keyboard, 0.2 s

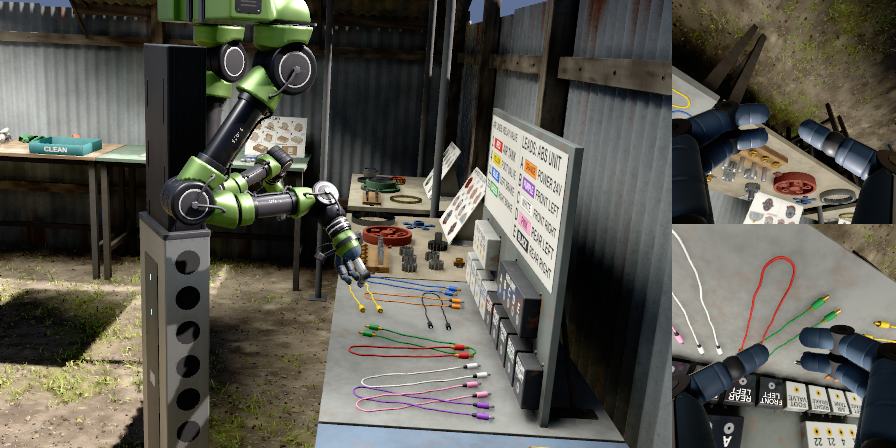R 81 582 1724, 30 94 17, -48 0 88, 24, tips 0 -21 129, 12 20 131, -12 20 131. L -170 581 2396, 20 97 16, -62 0 78, 24, tips 0 21 130, 12 -20 131, -12 -20 131. Base. Camera 766, 1 24 97, 100 -5 0

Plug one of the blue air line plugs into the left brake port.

R> w1 L> f1 w1 x1 B 43 44 3.7
